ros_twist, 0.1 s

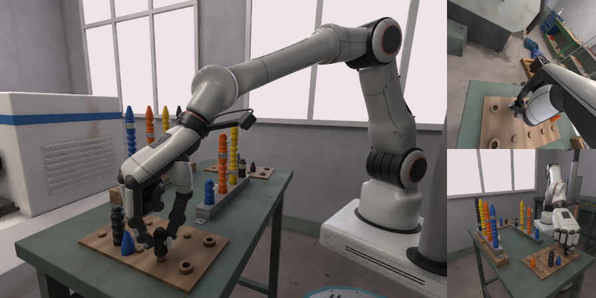R 268 655 881, 0 1 -100, 13 99 0, 6, tips 22 46 176, 24 86 178, 9 62 94, -14 58 84, -30 58 75. Base. Camera -70 804 1108, 73 -65 -20, -66 -75 1

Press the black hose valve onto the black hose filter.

twist: {linear: {x: 0.054, y: -0.020, z: 0.215}, angular: {x: 0.00, y: 0.00, z: 0.00}}
gripper: {position: 0.000}
thumb: {thumb_x: 0.000, thumb_y: 0.000, thumb_z: 0.000}
index: {index_x: 0.000, index_y: 0.000, index_z: 0.000}
middle: {middle_x: 0.000, middle_y: 0.001, middle_z: -0.011}
ring: {ring_x: 0.002, ring_y: 0.003, ring_z: -0.011}
little: {little_x: 0.000, little_y: 0.000, little_z: 0.000}
cmd_vel: {linear: {x: 0.000, y: 0.000}, angular: {z: 0.00}}
